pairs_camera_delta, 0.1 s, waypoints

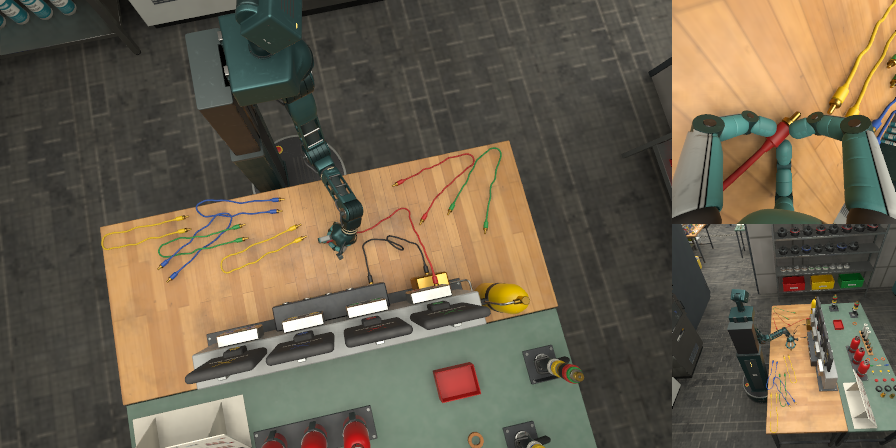R -38 67 1480, -58 25 77, -59 -79 -19, 18, tips 0 -19 135, 13 8 133, -15 9 134. Base. Camera 1482, 0 -14 -99

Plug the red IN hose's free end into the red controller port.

position x=+0 y=+0 z=+0 rotation rx=+0.0 ry=-0.3 rz=-0.3 grip=-15 thumb thumb_x=+0 thumb_y=+4 thumb_z=-2 index index_x=-4 index_y=-2 index_z=-2 middle middle_x=+5 middle_y=-3 middle_z=-3 | base forward=+0 left=+0 turn_left=+0.0
